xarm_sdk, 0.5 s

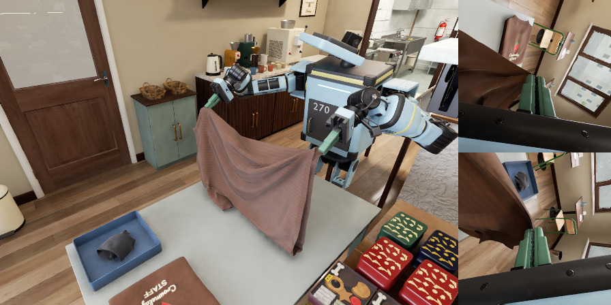R 663 -274 1251, 83 0 -55, 55 -4 83, 2. L 659 284 1276, 85 -3 -53, 53 8 84, 3. Base. Camera 1288 586 1649, -56 -65 -51, -76 65 0
right.set_servo_cartesian([663.0, -274.1, 1250.5, 123.5, -2.1, 88.7])
right.set_gripper_position(17)
left.set_servo_cartesian([658.8, 284.3, 1276.4, 122.2, 4.5, 91.0])
left.set_gripper_position(20)
base.move(0.0, 0.0, 0.0)

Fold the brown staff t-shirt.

right.set_servo_cartesian([719.8, -273.7, 1355.7, 107.6, -0.5, 89.8])
right.set_gripper_position(9)
left.set_servo_cartesian([715.5, 284.8, 1380.3, 107.1, 12.2, 92.9])
left.set_gripper_position(39)
base.move(0.1, -0.1, 0.0)
